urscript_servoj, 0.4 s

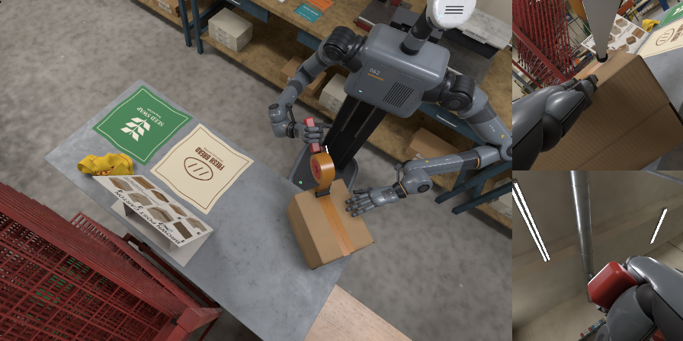R joints -19 19 8 125 145 -69 -17, 349 -124 387, -34 90 27, 79 11 61, 15, tips 16 3 122, 24 34 75, 6 34 77, -12 31 76. L joints 1 70 -40 134 25 -27 27, 450 133 167, 22 -21 -95, -68 66 -31, 28, tips 58 -103 73, 33 -142 96, 6 -153 101, -22 -144 97. Torso joints 756. Base. Camera 1022 -149 1299, -40 -13 -91, -45 89 7
servoj([-0.3385, 0.3399, 0.1426, 2.1820, 2.5386, -1.2070, -0.2934]) # right
rq_move(215) # right
set_thumb([0.016, 0.003, 0.122]) # right
set_index([0.024, 0.034, 0.075]) # right
set_middle([0.006, 0.034, 0.077]) # right
set_ring([-0.012, 0.031, 0.076]) # right
servoj([0.0100, 1.2139, -0.6993, 2.3332, 0.4401, -0.4636, 0.4674]) # left
rq_move(180) # left
set_thumb([0.058, -0.103, 0.073]) # left
set_index([0.033, -0.142, 0.096]) # left
set_middle([0.006, -0.153, 0.101]) # left
set_ring([-0.022, -0.144, 0.097]) # left
set_torso([0.756])
set_base([0.000, 0.000, 0.0000])

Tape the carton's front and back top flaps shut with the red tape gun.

servoj([-0.3337, 0.4172, 0.1342, 2.2535, 2.4815, -1.0768, -0.1596]) # right
rq_move(225) # right
set_thumb([0.019, 0.006, 0.123]) # right
set_index([0.024, 0.034, 0.072]) # right
set_middle([0.006, 0.034, 0.072]) # right
set_ring([-0.012, 0.029, 0.069]) # right
servoj([0.0446, 1.2198, -0.7249, 2.3277, 0.4706, -0.4933, 0.4622]) # left
rq_move(221) # left
set_index([0.033, -0.141, 0.097]) # left
set_middle([0.006, -0.144, 0.110]) # left
set_ring([-0.022, -0.144, 0.098]) # left
set_base([0.000, 0.000, -0.0003])
